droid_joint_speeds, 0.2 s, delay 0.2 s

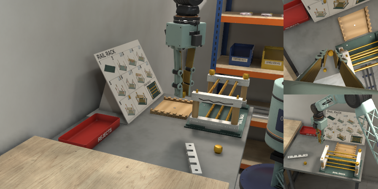R joints 14 34 95 0 53 -97, 794 -191 964, -2 0 -100, -99 13 2, 26. Torso joints 14. Base. Camera 1700 452 1316, -69 -65 -32, -69 72 3

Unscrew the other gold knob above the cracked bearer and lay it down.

[0.00, 0.18, -0.17, 0.00, 0.00, 1.39, 0.92, 0.000, 0.000, 0.000, 0.00]
